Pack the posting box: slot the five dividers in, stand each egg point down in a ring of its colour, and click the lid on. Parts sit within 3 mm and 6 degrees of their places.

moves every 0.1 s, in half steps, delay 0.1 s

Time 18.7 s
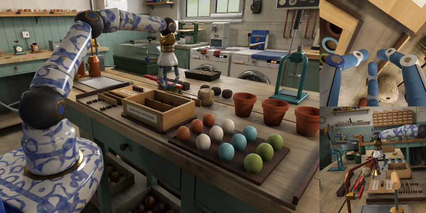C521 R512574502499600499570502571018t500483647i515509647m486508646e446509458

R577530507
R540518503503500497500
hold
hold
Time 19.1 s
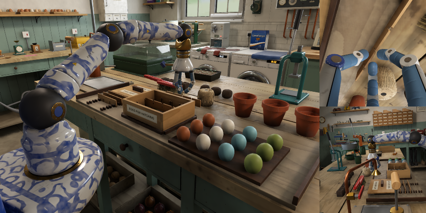C521 R522578503500600500570500571018t500483647i515509647m486508646e455516458

hold
hold
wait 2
R501498501
hold
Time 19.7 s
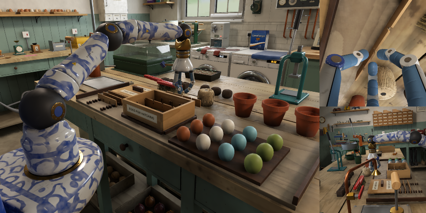C521 R522578503500600500570500571018t500483647i515509647m486508646e455516458

hold
hold
R502504507
R504508514
R503518511
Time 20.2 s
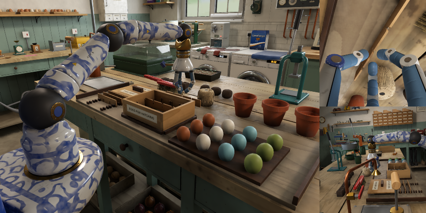C521 R523578505500600500571500571018t500483647i515509647m486508646e456517458

R502526504
R500526500
R499522499
R497518497
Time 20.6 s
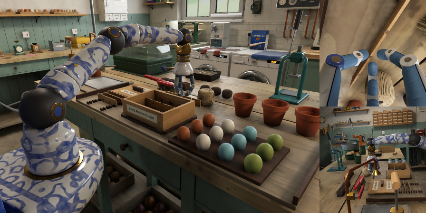C521 R523584505500600500571500571018t500483647i515509647m486508646e456519459

R497514497
R499508499
hold
hold
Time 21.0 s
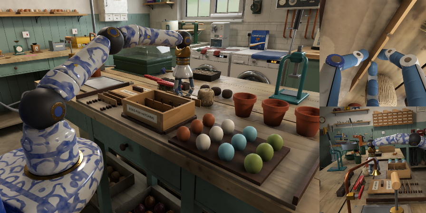C521 R522586505500600500570500571018t500483647i515509647m486508646e456519460

hold
Rt500505500i496498500m503498501
hold
Rt500505500i496497500m504498500
Rt500505500i496497500m505497500
Rt500503500i496497500m505497500
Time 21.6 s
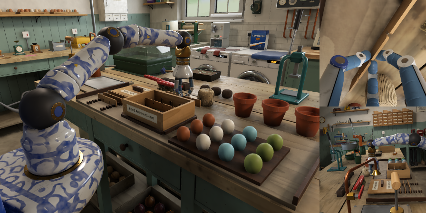C521 R522585505500600500570500571008t500488647i511506647m489506647e456519460

Rt500500499i500500499m505497500
Ri500500499m506496499
Rt500508497i493496497m506495496
Rt500513495i487492493m511493492
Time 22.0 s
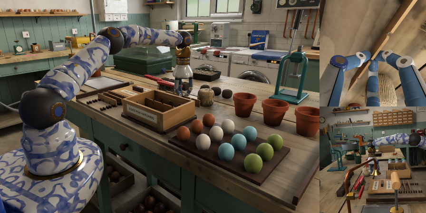C521 R522585505500600500570500571004t500488647i509506646m494504647e456519460

Rt500516492i483490489m514491488
Ri486490490m514490489
Ri486490490
hold
Rm513490490
hold
R500486500
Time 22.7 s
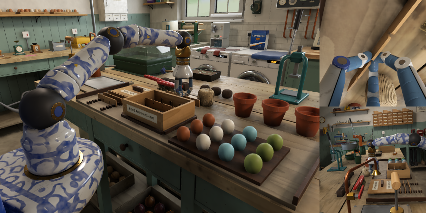C521 R522585505500600500570500571000t500491646i506505645m495505646e456519460

R500462497499498501500
R491434484493496505500
R474414460486494512500
R454418435481492515500
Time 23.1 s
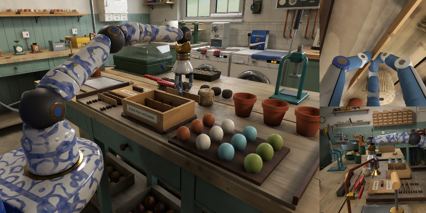C521 R521576503498600497569504572000t500491646i506505645m495505646e457515457

R439438413480490517500e453446487
R428460401477490517500
R425476395476490518500
R425488392477490520500
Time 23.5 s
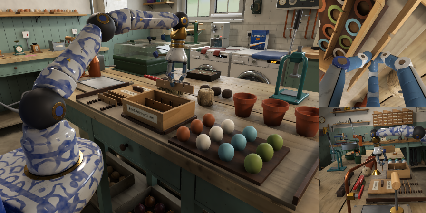C521 R508565484488598483563521575000t500491646i506505645m495505646e445503453

R423496391477490520500e445454475
R434504403478490518500e454466480
R449516428485494514500e468478488
R469518456491496508500
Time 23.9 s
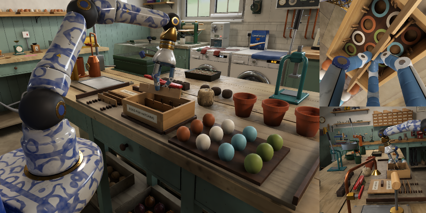C521 R494564463478592469554538575000t500491646i506505645m495505646e435495448

R485512478
Rt500514492m512490491
R500500500499500501500
hold
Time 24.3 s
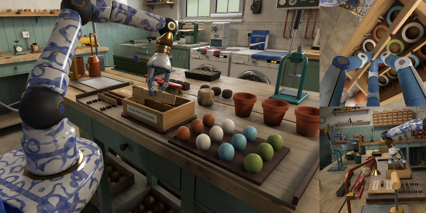C521 R491567459476591466552542574000t500491646i506505645m494505646e434494448

hold
R504498501497496506500
R506498503495492512500
R506512503496498510500
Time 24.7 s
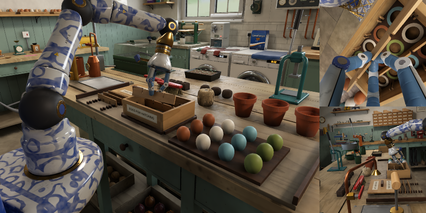C521 R491566459474590464550544575000t500491646i506505645m494505646e436496449

R504526498499508504500
R501528496500518500500
R503524497501522499500
R501520499501518499500
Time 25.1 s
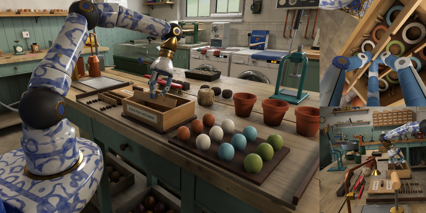C521 R492571459469588465554547570000t500491646i506505645m494505646e439498451

R501518499500512500500i485490490m511490492
R501516499
R501512499i487490491
R501506501
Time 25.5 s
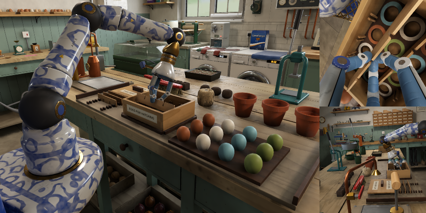C521 R492575459466588468559547566000t500491646i505506645m494505646e440500452

R503502505
R504502504503500497500
R501500501505500494500
R497496497515500486500
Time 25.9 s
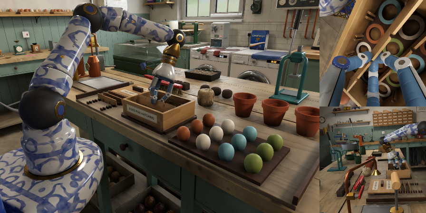C521 R493575459467589469559545567000t500491646i505505645m494505646e440499452

R494496495522500479500e453458469
R491496492524500476500
R491498492521500476500
R496498496513500485500
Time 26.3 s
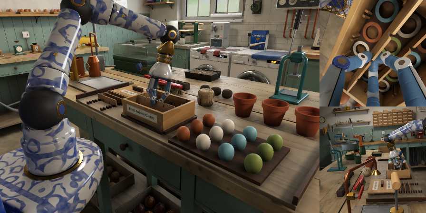C521 R492575459480596482564526572000t500491646i505505645m494505646e430490444

R499498499505500494500
hold
R500500500
R499500499501500499500
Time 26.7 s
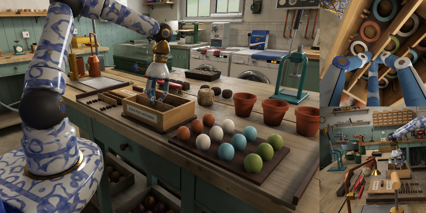C521 R492575458485598487565520573000t500491646i505505645m494505646e429488442

R497500497509500490500
R494500492518500483500
R492506491518500483500
R494514495509500490500
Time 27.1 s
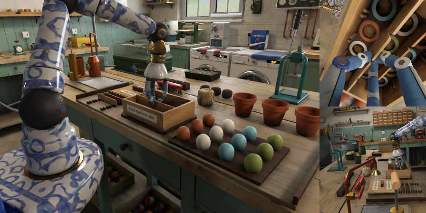C521 R491576457492600495567509574000t500491646i505505645m494505646e425483435

R499520499504500496500
R500520500
R501518499
R500514500
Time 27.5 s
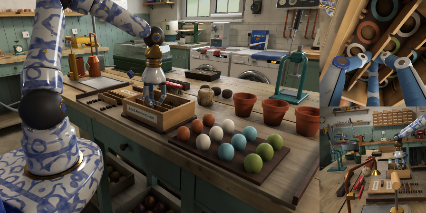C521 R491580457496600498567505574000t500491646i505505645m494505646e425483434

R499510501
R499506499
hold
Rt500515492m510490493
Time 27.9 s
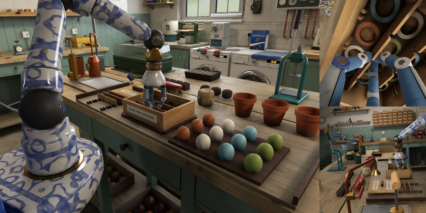C521 R491582457496600498567504574000t500491646i505506645m494505646e425483435

hold
R500500500
Rt500511494i490492493m508492495
Rt500504498i496497498m503497498
Rt500499500i501500500m499500500
Rt500499500i501500500m499501500
Rt500499500i502501500m498501500
Rt500498499
Rt500495499i505502499m494503499
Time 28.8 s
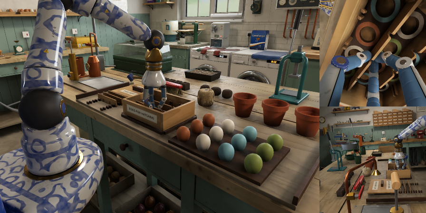C521 R491582457496600498567505574006t500488647i507507646m492507647e425484435

Rt500494499i508502500m493503499
Rt500496500m494502500
Ri504500501
R500498500
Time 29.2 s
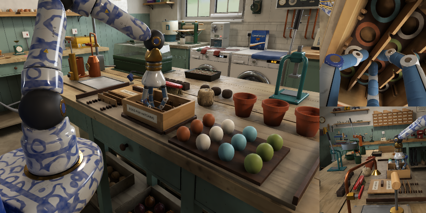C521 R491582457496600498567505574019t500483646i515509646m485509646e425484435

R500486500
R500476500m500499500
R500472500
R500474500
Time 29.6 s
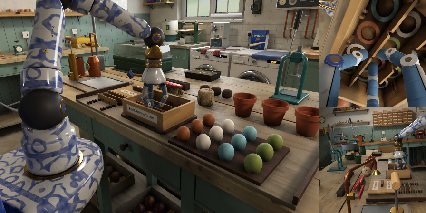C521 R491578457496600498567504574019t500482646i515509646m485509646e424482433

R500482500e494498497
hold
hold
hold
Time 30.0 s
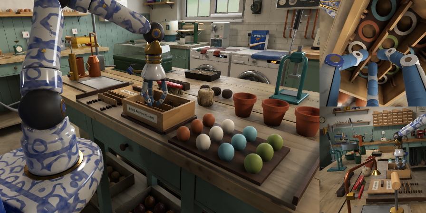C521 R491576457496600498567505574019t500482646i515509646m485508646e423482433

hold
hold
R491476508
R476452521501502499500
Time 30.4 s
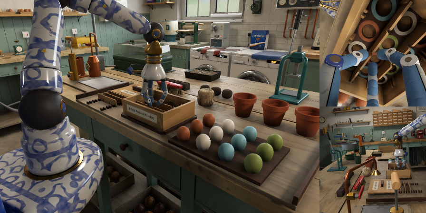C521 R490574458495600498567505574019t500482646i515509646m485508646e423482432

R447450544
R421468567501502499500e452492481
R407488577501502499500e446502494
R404502580501502499500
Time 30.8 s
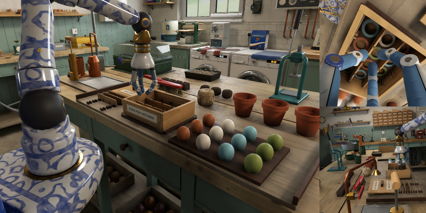C521 R475567470497600499568503573019t500482646i515509646m485508646e413480427

R405514579501502499500
R404520580501502499500
R405524579501504499500e450522525
R405526579e449528530
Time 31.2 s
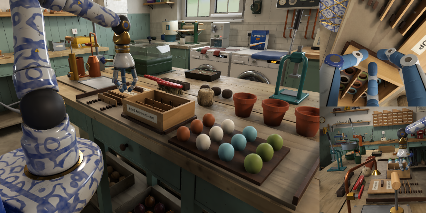C521 R456570486499600499570502572019t500482646i515508646m485508646e403483431

R405528579503502500500e452532530
R409530574503502500500e456534528
R428528559e467530524
R451526542e477522520
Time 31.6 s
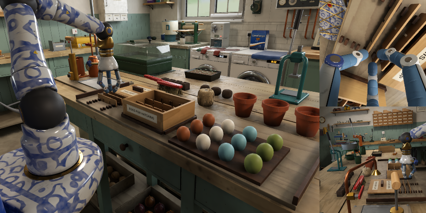C521 R437576501500600499570501571019t500482646i515508646m485508646e394490437

R476514521
hold
hold
R503500500
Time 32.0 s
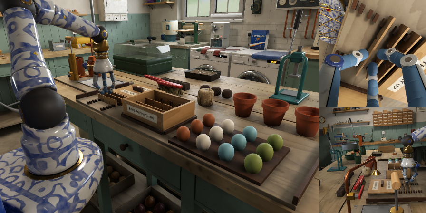C521 R434578503500600500570501571019t500482646i515508646m485508646e392492439

R503502500
R504516498
R507532498501502499500
R504536498
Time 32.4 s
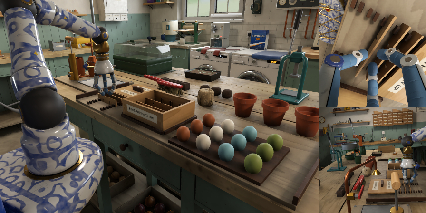C521 R435581503500600500571500571019t500482646i515508646m485508646e392493440

R500528497500500500500
hold
R499504499
R500500500
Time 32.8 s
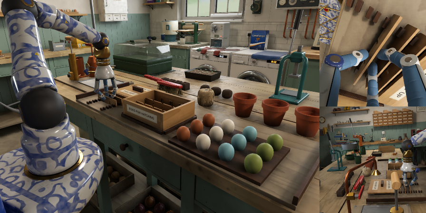C521 R434585503500600500571500571019t500482646i515508646m485508646e392494441

hold
Rt500502500i498499500m502499500
Rt500504500i496498500m504498500
Rt500504500m504498500
Rt500504500i496498500m504498500
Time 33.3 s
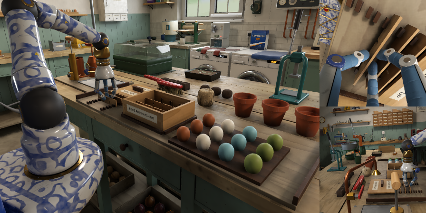C521 R435585503500600500571500571012t500486646i512507646m488507647e392494441

Rt500504500i496498500m504498500
Rt500504500i496498500m504498500
Rt500499500i496497500m501500500
Ri496497500
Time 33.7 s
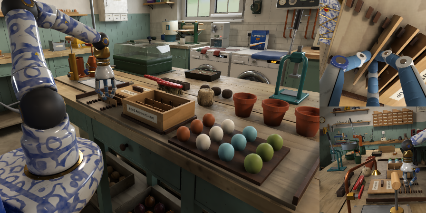C521 R435585503500600500571500571006t500488647i509506647m491506647e392494441

Ri495496500
Rt500504499i496497498m504497498
Rt500510496i492494493m511493494
Rt500514493i487491489m516490490
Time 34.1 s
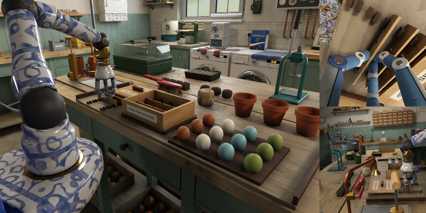C521 R435585503500600500571500571002t500488647i506504647m493505646e392494441

Rt500514493i486491489m515491490
Rm515491490
hold
Rm514491490
hold
R500496500
R503474497500498500500i486491490
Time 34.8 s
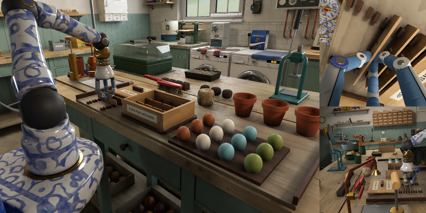C521 R435585503500600500571500571000t500489646i505504646m494504645e392493441

R509448492499492499500
R530432479496472496500
R553432462491450492500e525468469
R571442448488438489500e531468466
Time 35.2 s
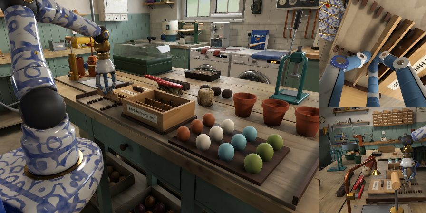C521 R439575500502600498561500580000t500489646i505504646m494504645e396488435

R579452439485436489500e536470465
R584460436482436490500e542472468
R587468436481434491500e541474472
R588474434480434493500e540478474
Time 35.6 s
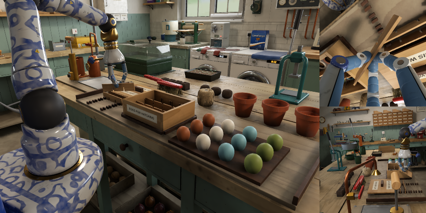C521 R456565487511599492519506598000t500489646i505504646m494504645e405481428

R590476433478436494500e540480474
R590478433477436496500e538484475
R590482433476436494500
R590488433474436496500
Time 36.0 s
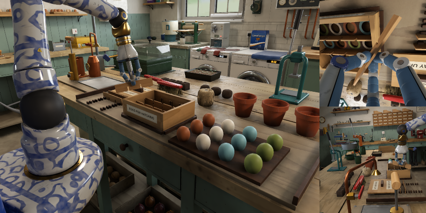C521 R475560474520597485473520594000t500489646i505504646m494504645e413478422

R591492434473438497500
R593502433472438499500
R587514436472440499500
R565530451477454498500e514506518
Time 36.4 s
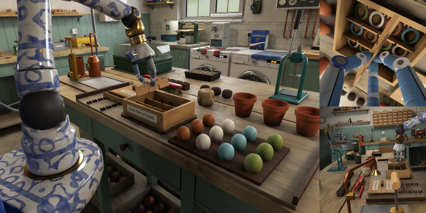C521 R494560460529593479436535569000t500489646i505504646m494504645e420476420

R539538471484472499500
R518530486493486499500
hold
hold
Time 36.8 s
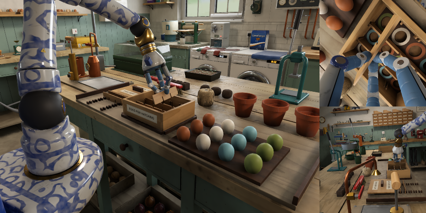C521 R501566454533591476425541552000t500489646i505504646m494504645e421478423

hold
R499502499498502493500
R498508496499504486500
R500518497499508489500
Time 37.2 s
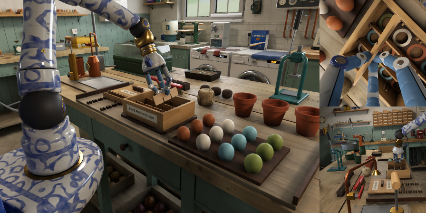C521 R501566454536590476427543553000t500489646i505504646m494504645e420478423

R503528500500512494500
R503530503499518499500
R500526503500520500500
R501520501501518501500
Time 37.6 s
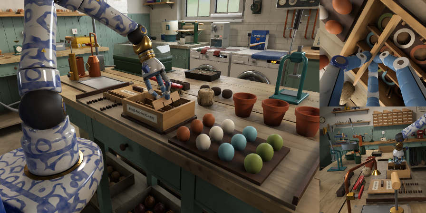C521 R502571454537588471434547559000t500489646i505504646m494504645e419481431

R501518501501512501500
R501514501
R500510500
R497506503500500500500
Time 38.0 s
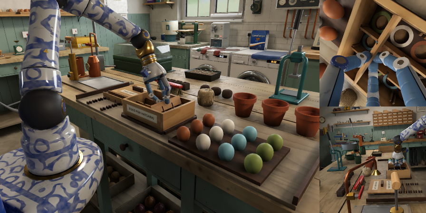C521 R502575454534589469439546564000t500489646i505504646m494504645e420483434

R496504504
R496502504501500501500
R499500501506500505500
R503498497514500515500
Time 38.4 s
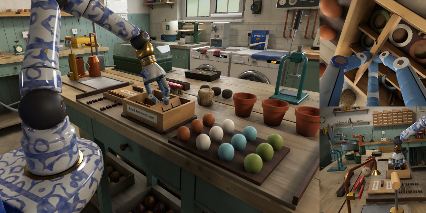C521 R501575455534589470438545565000t500489646i505504646m494504645e420483434

R507498493521500522500
R509498490524500524500
R509498490525500523500
R507498493516500515500
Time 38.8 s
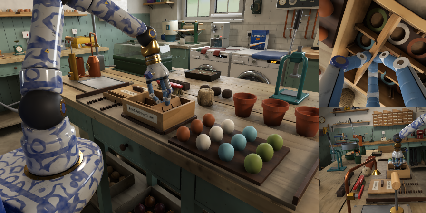C521 R502575454520597483433526570000t500489646i505504646m494504645e428479426

hold
hold
R504500496509500511500
R507502493518500519500
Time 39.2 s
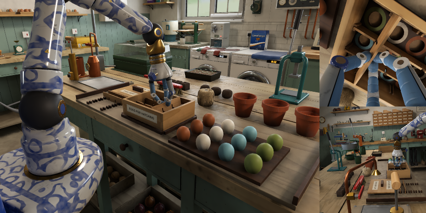C521 R502575453515598488432519571000t500489646i505504646m494504645e430479425

R508508494517500518500
R504512496510500509500
R501516499504500504500
R501518499
